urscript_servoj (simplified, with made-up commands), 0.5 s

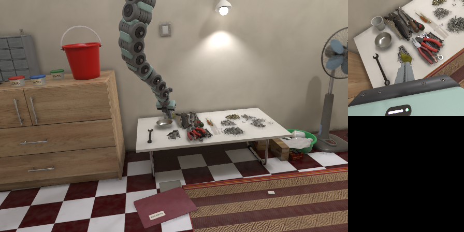R joints 44 -6 -9 17 3 -7 147, 438 -84 481, 52 -20 -83, -39 -92 -2, 2. Torso joints 290. Base. Camera -1153 4 1065, 94 -7 -34, -9 -99 -6
servoj([0.7695, -0.0995, -0.1528, 0.2968, 0.0470, -0.1195, 2.5645])
rq_move(251)
set_torso([0.290])
set_base([0.000, 0.000, 0.0000])

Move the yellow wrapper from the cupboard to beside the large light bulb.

servoj([0.8718, -0.0417, -0.0964, 0.1925, 0.1832, -0.0421, 2.5550])
rq_move(254)
set_base([0.000, 0.000, -0.0001])
